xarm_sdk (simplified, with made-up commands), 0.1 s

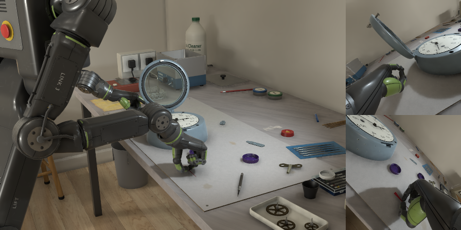R 242 -338 2, 2 -4 -100, 97 -24 3, 0, tips 17 37 106, 19 54 108, 7 43 69, -10 41 62, -22 40 56. L 448 43 26, 15 -34 -93, -83 47 -31, 0, tips 33 -78 94, 29 -110 122, 5 -40 64, -10 -38 59, -22 -37 54. Base. Camera -638 -989 554, 74 59 -33, 61 -79 -4
right.set_servo_cartesian([242.4, -337.9, 1.7, 178.1, 2.1, 76.0])
right.set_gripper_position(0)
right.move_thumb(17.2, 36.9, 106.5)
right.move_index(19.0, 53.5, 108.0)
right.move_middle(6.8, 43.4, 69.4)
right.move_ring(-9.6, 41.2, 62.1)
right.move_little(-21.7, 40.1, 55.8)
left.set_servo_cartesian([448.0, 43.2, 26.3, -161.6, -12.1, -123.7])
left.set_gripper_position(0)
left.move_thumb(33.2, -77.9, 94.5)
left.move_index(29.0, -109.9, 121.6)
left.move_middle(5.1, -40.3, 64.0)
left.move_ring(-10.0, -37.6, 58.9)
left.move_little(-22.0, -37.4, 54.5)
base.move(0.0, 0.0, 0.0)

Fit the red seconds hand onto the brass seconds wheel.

right.set_servo_cartesian([242.6, -337.7, 6.1, 178.1, 2.1, 76.0])
right.move_thumb(18.0, 39.5, 105.6)
right.move_index(19.7, 51.3, 107.2)
right.move_middle(6.7, 43.5, 70.1)
right.move_ring(-9.6, 41.4, 62.1)
right.move_little(-21.5, 40.1, 55.7)
left.set_servo_cartesian([448.0, 43.2, 26.3, -161.7, -12.1, -123.7])
left.move_index(28.9, -109.9, 121.7)
left.move_middle(5.1, -39.4, 64.8)
left.move_ring(-10.1, -37.9, 58.5)
left.move_little(-21.6, -37.4, 54.9)
